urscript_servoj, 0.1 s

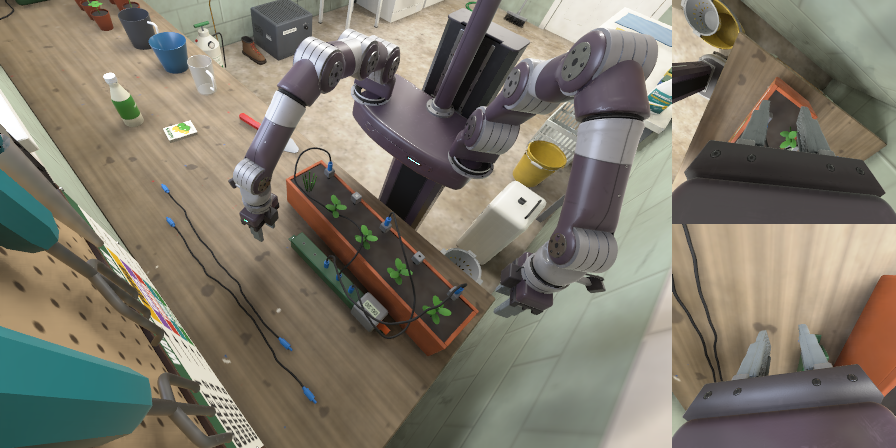R joints -10 63 0 67 1 49 -95, 578 -90 960, -1 1 -100, -97 -26 1, 41. L joints 39 18 17 95 -4 50 -103, 364 455 1119, -3 5 -100, 92 40 0, 40. Torso joints 802. Base. Camera 800 309 1700, -44 -32 -84, -70 70 10
servoj([-0.1802, 1.1075, 0.0023, 1.1768, 0.0210, 0.8620, -1.6624]) # right
rq_move(144) # right
servoj([0.6877, 0.3070, 0.2960, 1.6528, -0.0762, 0.8703, -1.7973]) # left
rq_move(147) # left
set_torso([0.802])
set_base([0.000, 0.000, 0.0000])

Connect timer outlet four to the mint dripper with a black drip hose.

servoj([-0.1782, 1.1029, 0.0061, 1.1801, -0.0717, 0.8488, -1.6286]) # right
servoj([0.6093, 0.3323, 0.2908, 1.6152, -0.2095, 0.8570, -1.7601]) # left
set_base([0.000, 0.000, 0.0003])
